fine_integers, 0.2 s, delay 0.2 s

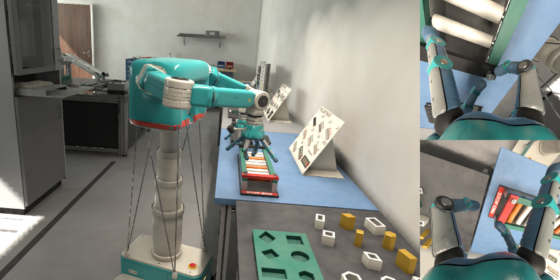R 473 -308 170, -1 0 -100, 20 98 0, 39, tips 0 -30 113, 96 0 109, 0 22 112, -96 0 108. L 333 151 83, 0 0 -100, -16 -99 0, 23, tips 0 19 112, 92 0 112, 0 -18 111, -93 0 111. Base. Camera 696 -1468 559, -30 91 -27, 94 33 6
47320,-30775,16984,-3181,-31143,33,3906,0,-3042,11342,9630,0,10852,0,2204,11154,-9639,0,10844,33303,15121,8263,31280,-2506,-49,2336,0,1868,11167,9215,0,11208,0,-1808,11103,-9307,0,11134,0,0,0

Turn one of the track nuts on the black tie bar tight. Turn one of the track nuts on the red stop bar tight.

53049,-24764,12516,-1718,-31316,89,2608,0,-2057,11126,9600,0,10860,0,1864,11057,-9606,0,10851,33300,15132,8324,31279,-2503,-46,2318,0,1833,11115,9599,0,10830,0,-1833,11118,-9640,0,10811,4,1,2
